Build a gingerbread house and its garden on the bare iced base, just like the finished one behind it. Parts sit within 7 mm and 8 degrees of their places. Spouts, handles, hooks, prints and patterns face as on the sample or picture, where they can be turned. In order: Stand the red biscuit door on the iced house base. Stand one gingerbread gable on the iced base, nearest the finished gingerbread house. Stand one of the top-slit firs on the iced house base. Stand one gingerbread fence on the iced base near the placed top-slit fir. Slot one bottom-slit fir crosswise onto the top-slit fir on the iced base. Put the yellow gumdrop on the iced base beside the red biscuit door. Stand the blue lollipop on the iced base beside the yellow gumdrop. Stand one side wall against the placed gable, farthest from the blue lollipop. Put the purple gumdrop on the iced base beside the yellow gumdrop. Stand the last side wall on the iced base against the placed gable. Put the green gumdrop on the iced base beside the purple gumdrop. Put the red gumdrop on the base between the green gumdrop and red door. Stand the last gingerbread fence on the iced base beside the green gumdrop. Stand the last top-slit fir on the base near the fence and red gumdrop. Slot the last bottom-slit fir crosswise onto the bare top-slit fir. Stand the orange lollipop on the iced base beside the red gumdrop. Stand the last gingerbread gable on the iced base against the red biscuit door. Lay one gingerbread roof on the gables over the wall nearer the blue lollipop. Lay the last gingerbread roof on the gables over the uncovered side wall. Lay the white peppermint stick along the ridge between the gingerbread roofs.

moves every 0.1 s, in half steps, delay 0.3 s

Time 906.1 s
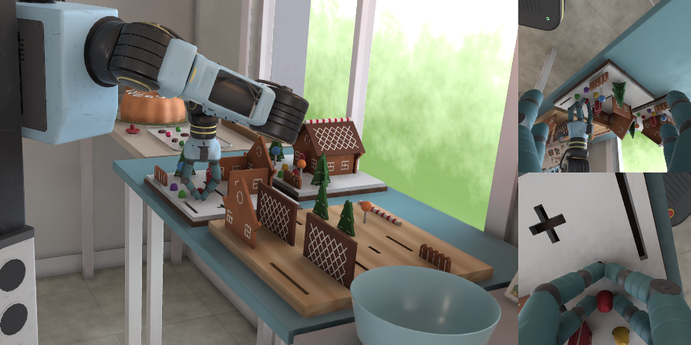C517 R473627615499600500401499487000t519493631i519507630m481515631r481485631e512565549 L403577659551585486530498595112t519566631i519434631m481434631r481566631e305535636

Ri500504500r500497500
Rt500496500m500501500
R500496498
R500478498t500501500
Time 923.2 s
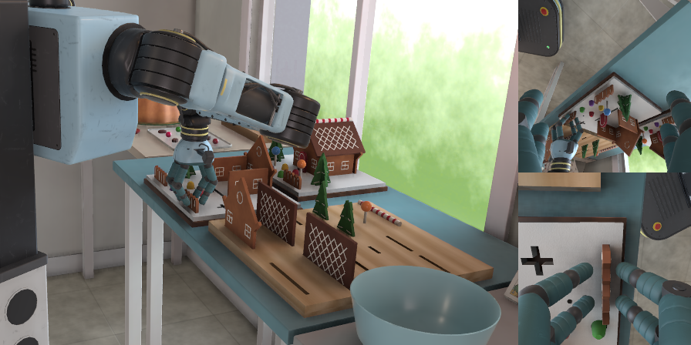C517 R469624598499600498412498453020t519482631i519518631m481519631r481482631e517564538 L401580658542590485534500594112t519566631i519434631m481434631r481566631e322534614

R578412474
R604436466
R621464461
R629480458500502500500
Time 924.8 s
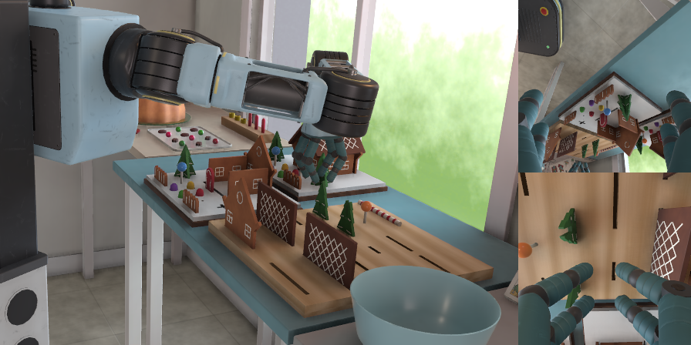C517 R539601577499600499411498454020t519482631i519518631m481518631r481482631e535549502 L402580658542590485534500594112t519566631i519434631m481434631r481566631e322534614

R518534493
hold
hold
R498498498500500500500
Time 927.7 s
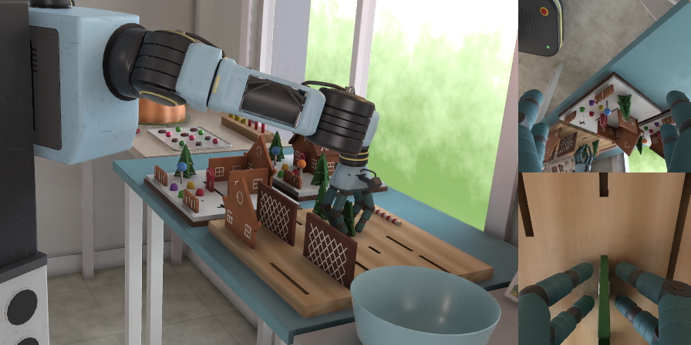C517 R553626573500600500411500454020t519482631i519518631m481518631r481482631e533556500 L402580658542590485534500594112t519566631i519434631m481434631r481566631e322534614

Rt500505500i500494500m500495500r500504500
Rt500505500i500495500m500495500r500504500
Rt500505500i500495500r500504500
Rt500506500i500494500m500495500r500504500
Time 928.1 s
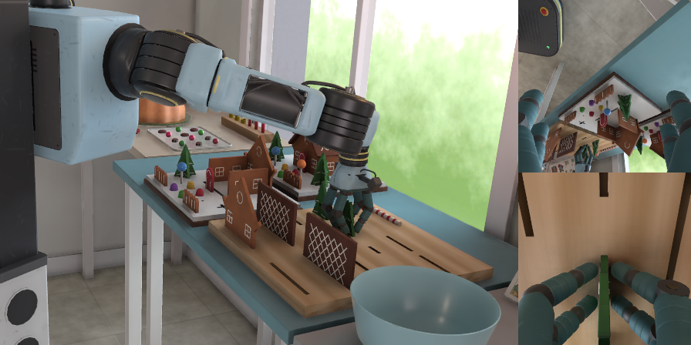C517 R553626573500600500411500454010t519487631i519513631m481514631r481485631e533556500 L402580658542590485534500594112t519566631i519434631m481434631r481566631e322534614

Rt500500499i500499499m500495500r500504500
Rt500503498i500496498m500498499r500502499
Rt500506497i500491496m500494497r500506497
Rt500510496i500486494m500489494r500511495
Rt500510496i500485493m500487494r500513494
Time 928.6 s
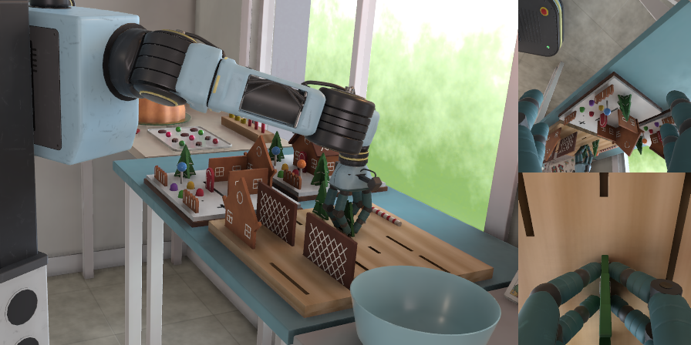C517 R553626573500600500411500454004t519491632i519510632m481509632r481489631e533556500 L402580658542590485534500594112t519566631i519434631m481434631r481566631e322534614

R500496498m500488494r500512495
R500482498e502490500
R498462498e504482498
R496434500
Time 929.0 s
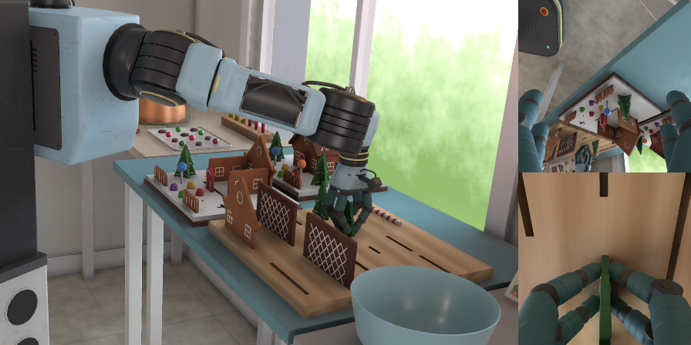C517 R553626573500600500411500454002t519491631i519509631m481508631r481490631e533556500 L402580658542590485534500594112t519566631i519434631m481434631r481566631e322534614

R490412503
R471396512
R445394522
R414416534
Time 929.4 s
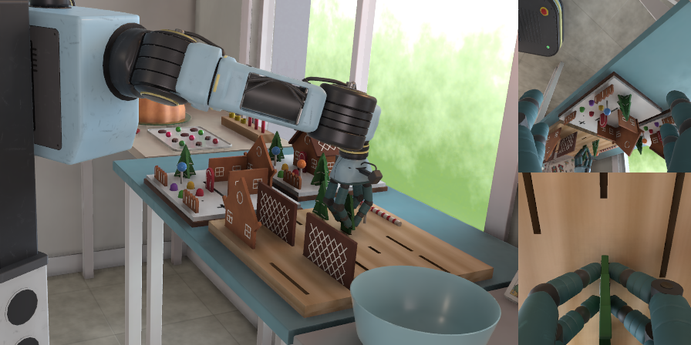C517 R553621573500600500411500454002t519491631i519509631m481508631r481490630e534554500 L402580658542590485534500594112t519566631i519434631m481434631r481566631e322534614

R391446544
R376476553
R372490555
R370498556
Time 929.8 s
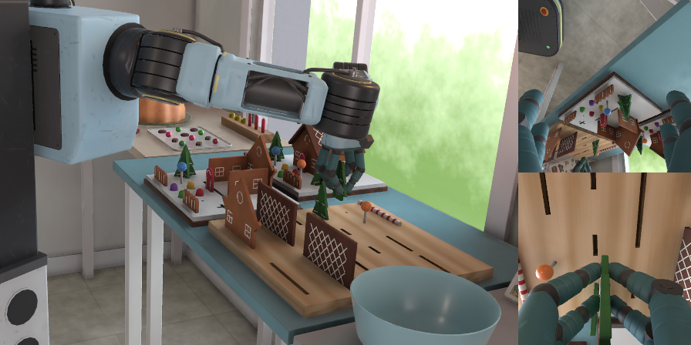C517 R545604576500600500411500454002t519491631i519509631m481508631r481490630e535549500 L402580658542590485534500594112t519566631i519434631m481434631r481566631e322534614

R370498554e483508575
R370500554
R372502553
R373516551
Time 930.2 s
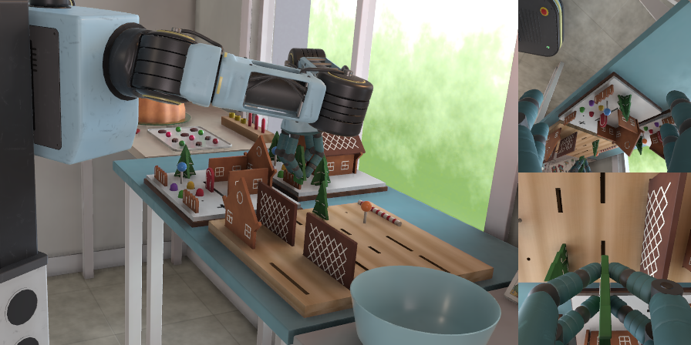C517 R524601586500600500411500454002t519491631i519509631m481508631r481490630e534551510 L402580658542590485534500594112t519566631i519434631m481434631r481566631e322534614

R381536549
R404568537
R432592527
R463596513
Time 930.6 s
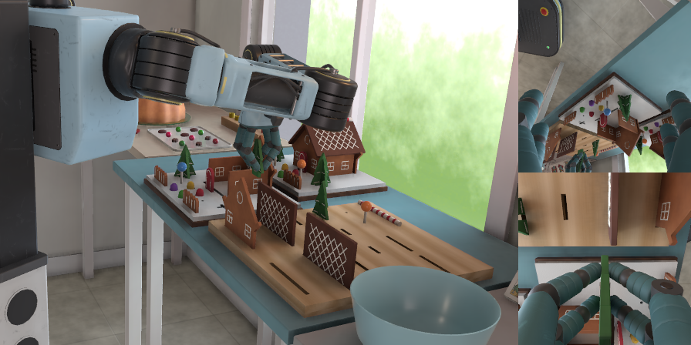C517 R502601596501600499411500454002t519491631i519509631m481508631r481490630e529552525 L401580658542590485534500594112t519566631i519434631m481434631r481566631e322534614

R484580503
R498548498
R502522496
R502504496502500500500
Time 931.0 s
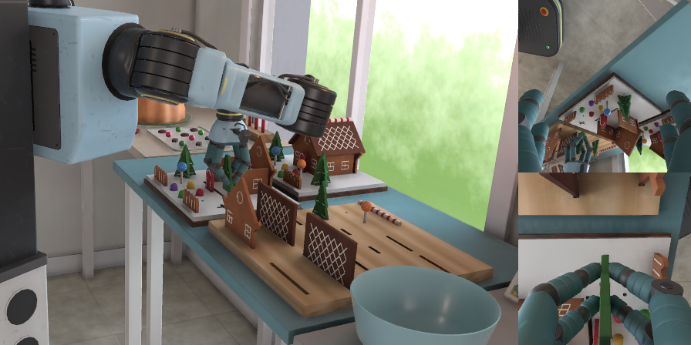C517 R487615602500600499411500454002t519491631i519509631m481508631r481490630e522559534 L401580658542590485534500594112t519566631i519434631m481434631r481566631e322534614

hold
hold
R502500498
hold
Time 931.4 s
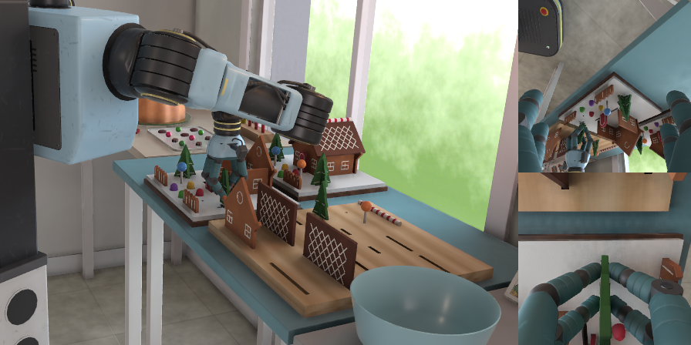C517 R487621602500600499411500454002t519491631i519509631m481508631r481490630e522561533 L401580658542590485534500594112t519566631i519434631m481434631r481566631e322534614

R502500498500498500500
R502502498500494500500
R502504498498494502500
R500506498
R500508496
R500510496
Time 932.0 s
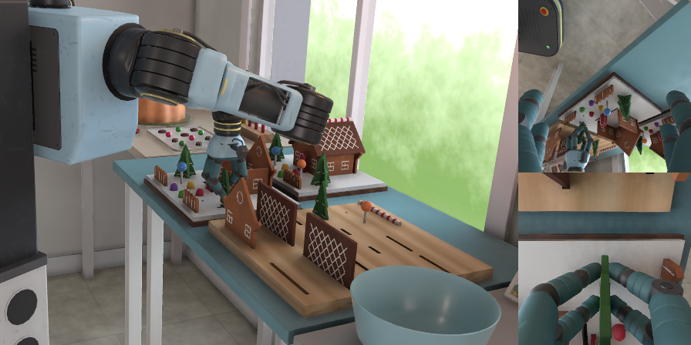C517 R487621602500600500412500453002t519491631i519509631m481508631r481490630e522561533 L401580658542590485534500594112t519566631i519434631m481434631r481566631e322534614

R500510496
R502510498
R500510498
R500510498
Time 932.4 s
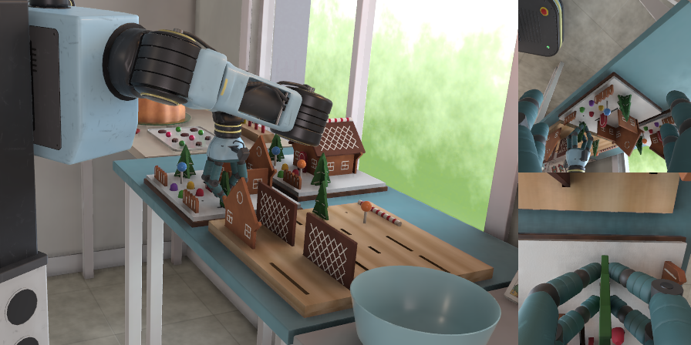C517 R487623602499600499412499452002t519491631i519509631m481508631r481490630e521562533 L401580658542590485534500594112t519566631i519434631m481434631r481566631e322534614

R500508498
hold
hold
hold
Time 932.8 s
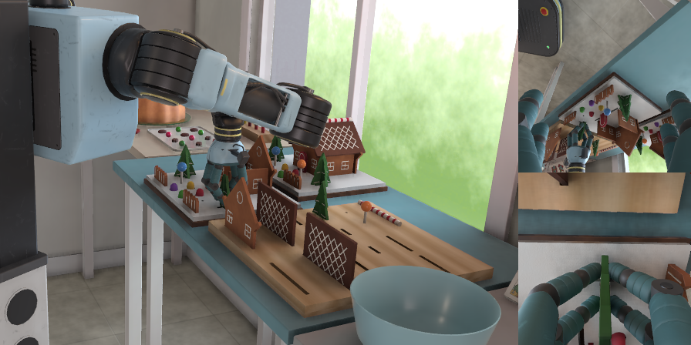C517 R487625602499600499412499452002t519491631i519509631m481508631r481490630e521563533 L401580658542590485534500594112t519566631i519434631m481434631r481566631e322534614

hold
hold
R502500496
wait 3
Rt500506497i500489495m500491496r500509496
Rt500502499i500496499m500497499r500503499
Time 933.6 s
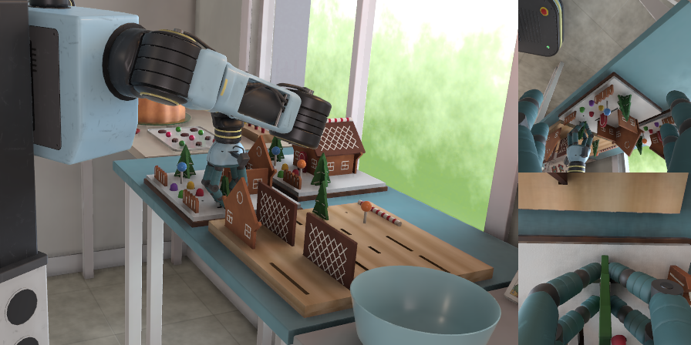C517 R487625602499600499412499452002t519491631i519509631m481508631r481490630e521563533 L401580658542590485534500594112t519566631i519434631m481434631r481566631e322534614

Rt500499500i500501500m500501500r500499500
Rt500497500i500503500m500503500r500497500
Rt500495500i500505500m500505500r500495500
Rt500491500i500509499m500509500r500491500
Rt500493500i500507499m500507500r500494500
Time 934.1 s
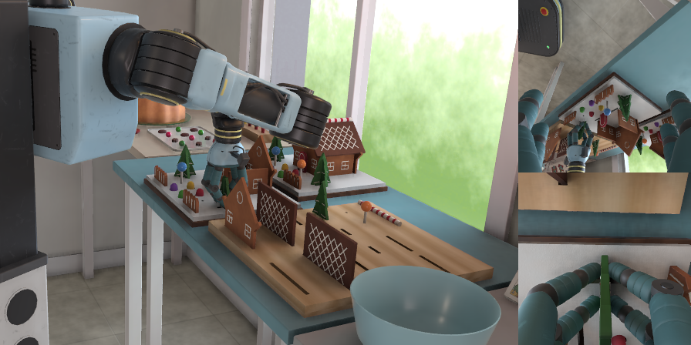C517 R487625602499600499412499452004t519490631i519511632m481510631r481489631e521563533 L401580658542590485534500594112t519566631i519434631m481434631r481566631e322534614

Rt500496500i500504500r500497500
R502494496i500501500
R502476496
R502450498
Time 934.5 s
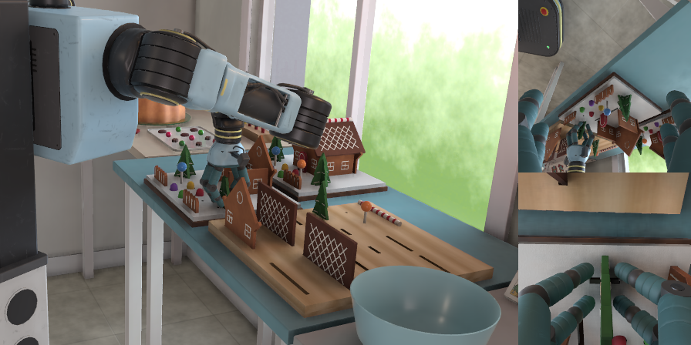C517 R487625602499600499412499452020t519482631i519518631m481517631r481482631e521563533 L401580658542590485534500594112t519566631i519434631m481434631r481566631e322534614

R504418498
R510394497
R532388494
R556396492500500500500
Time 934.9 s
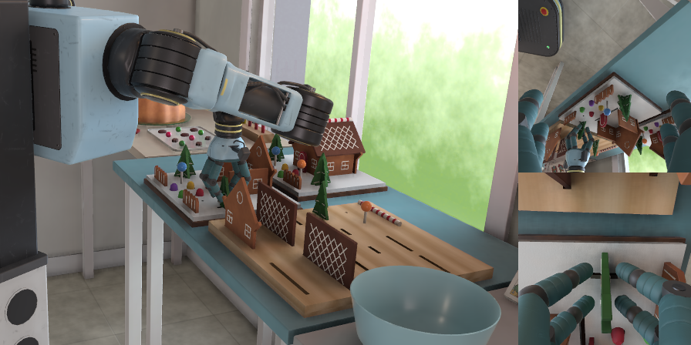C517 R488621601499600499413499452020t519482631i519518631m481518631r481482631e522562533 L401580658542590485534500594112t519566631i519434631m481434631r481566631e322534614

R587424488
R609454484500502500500
R623480483
R627496483500504498500
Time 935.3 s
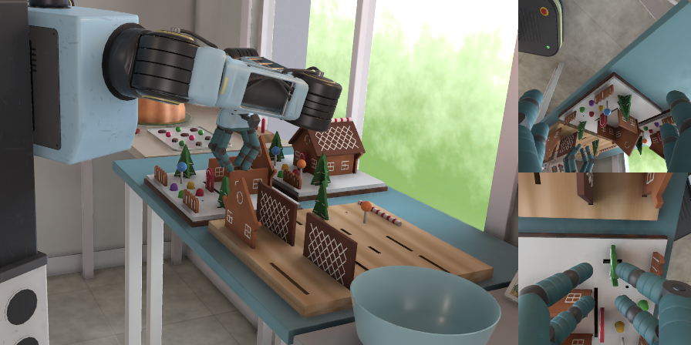C517 R493602601499600499413499452020t519482631i519518631m481518631r481482631e525555532 L401580658542590485534500594112t519566631i519434631m481434631r481566631e322534614

R627504483
R627506483502504498500
R627510483
R621514483
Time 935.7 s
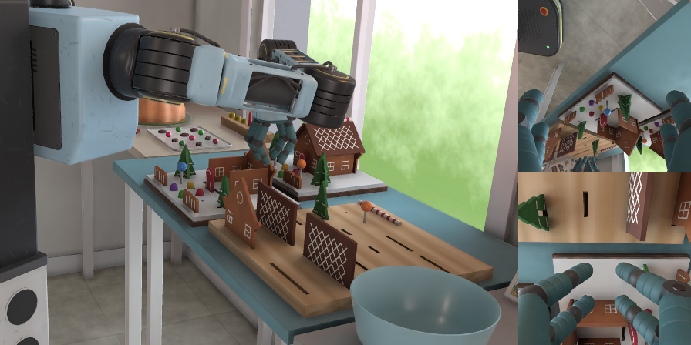C517 R514599599499600499412499453020t519482631i519518631m481518631r481482631e529551525 L402580658542590485534500594112t519566631i519434631m481434631r481566631e322534614

R595524485500502498500
R565530489
R534526494
hold
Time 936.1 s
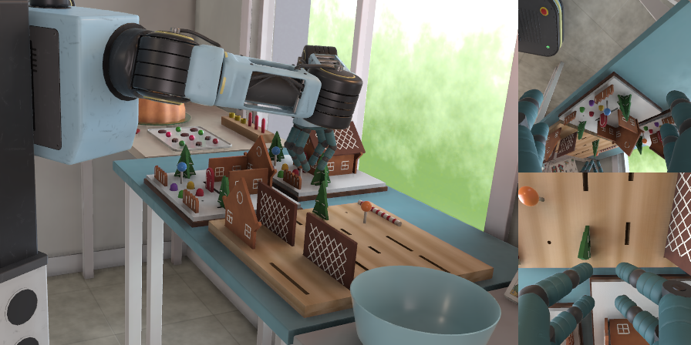C517 R536601596499600500411499454020t519482631i519518631m481518631r481482631e531550520 L402580658542590485534500594112t519566631i519434631m481434631r481566631e322534614

hold
hold
hold
hold
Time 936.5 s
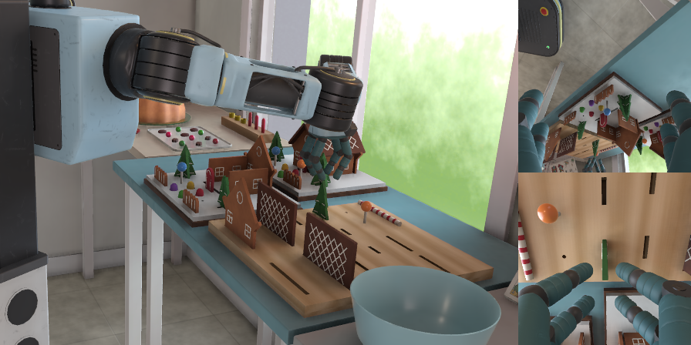C517 R542605595499600500411499455020t519482631i519518631m481518631r481482631e531551519 L402580658542590485534500594112t519566631i519434631m481434631r481566631e322534614

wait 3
R498516498
R496536498
R498564498
R498580498
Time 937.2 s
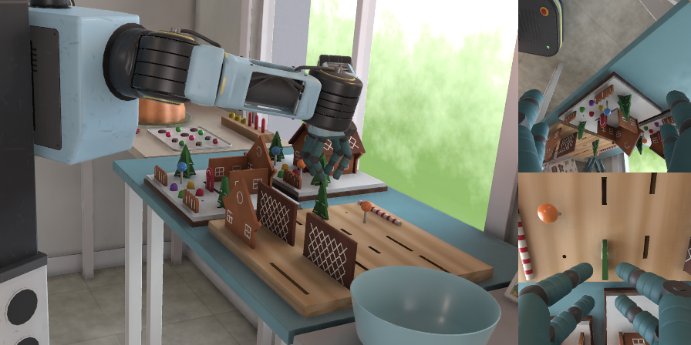C517 R542605595500600500411500455020t519482631i519518631m481518631r481482631e531551519 L402580658542590485534500594112t519566631i519434631m481434631r481566631e322534614

R500584498
R500576498
R500558498
R500540496
